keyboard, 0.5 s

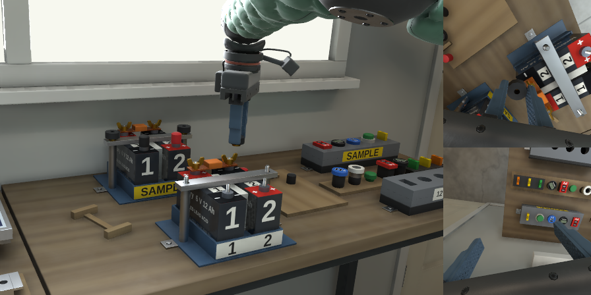R 525 56 1306, 0 100 0, -63 0 -78, 110. L 45 243 901, 0 100 0, -27 0 -96, 29. Base. Camera 400, 2 29 96, 100 -6 0

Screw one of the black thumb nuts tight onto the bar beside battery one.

R> a1 s1 L> a55 r39 s88 q56 x27
